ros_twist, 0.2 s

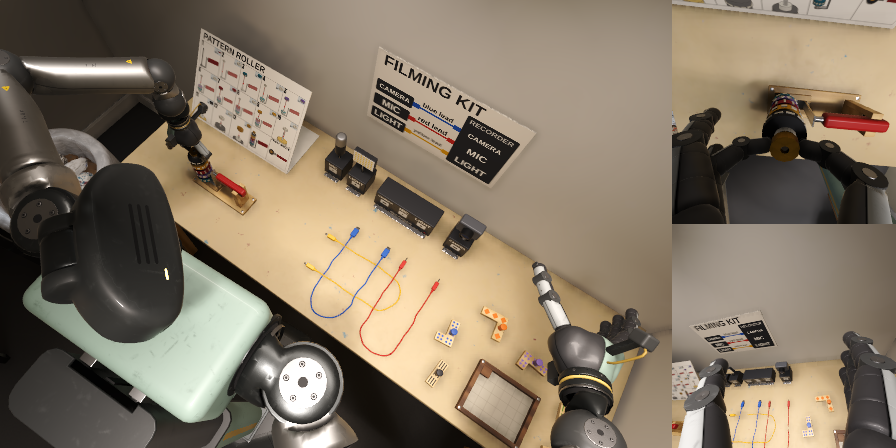R 399 -535 600, 92 9 -39, 2 -98 -20, 126, tips 0 -75 145, 23 74 147, 0 74 147, -23 74 147. L 449 400 162, 0 0 -100, -4 -100 0, 25, tips 0 23 129, 23 -77 145, 0 -20 130, -23 -79 145. Base. Camera 64 -264 1217, 36 17 -92, 52 -86 4

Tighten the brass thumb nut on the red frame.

right_twist: {linear: {x: 0.000, y: 0.000, z: 0.000}, angular: {x: 0.00, y: 0.00, z: 0.00}}
right_gripper: {position: 0.126}
right_thumb: {thumb_x: 0.000, thumb_y: 0.000, thumb_z: 0.000}
right_index: {index_x: 0.000, index_y: 0.000, index_z: 0.000}
right_middle: {middle_x: 0.000, middle_y: 0.000, middle_z: 0.000}
right_ring: {ring_x: 0.000, ring_y: 0.000, ring_z: 0.000}
left_twist: {linear: {x: -0.003, y: 0.003, z: 0.001}, angular: {x: 0.00, y: 0.00, z: -1.19}}
left_gripper: {position: 0.024}
left_thumb: {thumb_x: 0.000, thumb_y: 0.025, thumb_z: 0.011}
left_index: {index_x: 0.000, index_y: 0.000, index_z: 0.000}
left_middle: {middle_x: 0.000, middle_y: -0.040, middle_z: 0.025}
left_ring: {ring_x: 0.000, ring_y: 0.000, ring_z: 0.000}
cmd_vel: {linear: {x: 0.000, y: 0.000}, angular: {z: 0.00}}
